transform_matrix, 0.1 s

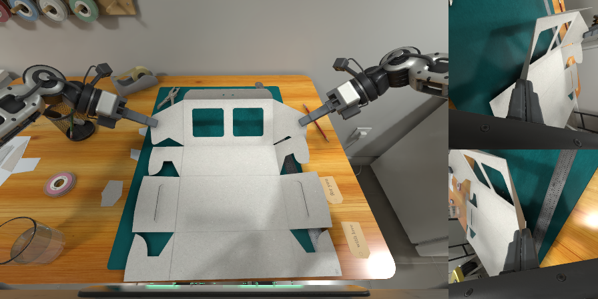R 464 -211 849, -7 73 -68, 54 -55 -64, 0. L 456 186 852, 10 -78 -61, -53 -56 63, 0. Base. Head 0 54. Camera 113 0 1214, 58 0 -81, 0 -100 0
right matrix: 0.838 0.541 -0.070 0.464 0.413 -0.545 0.730 -0.211 0.357 -0.640 -0.680 0.849; gripper: 0.000
left matrix: 0.844 -0.528 0.101 0.456 -0.260 -0.565 -0.784 0.186 0.470 0.635 -0.613 0.852; gripper: 0.000
base: 0.000 0.000 0.000
head: -0.002 0.951

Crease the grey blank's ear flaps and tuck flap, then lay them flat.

right matrix: 0.907 0.349 -0.234 0.481 0.404 -0.571 0.715 -0.209 0.116 -0.743 -0.659 0.831
left matrix: 0.942 -0.330 -0.055 0.473 -0.250 -0.584 -0.772 0.185 0.223 0.741 -0.633 0.835
